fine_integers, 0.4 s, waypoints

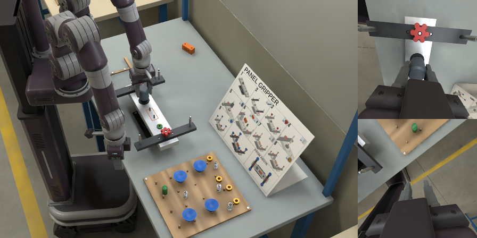R 211 -449 165, 1 0 -100, -10 -100 0, 33. L 309 -69 118, -1 0 -100, 97 24 0, 40. Base. Camera 321 -1416 1448, 7 66 -74, 100 -10 0
21108,-44939,16518,-31378,1532,-100,3292,30921,-6850,11794,-19307,-24694,8,4041,0,0,0

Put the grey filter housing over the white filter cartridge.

21094,-44940,16520,-31391,1532,-113,3292,30879,-6836,10832,-19310,-24706,2,3032,1,-1,-3
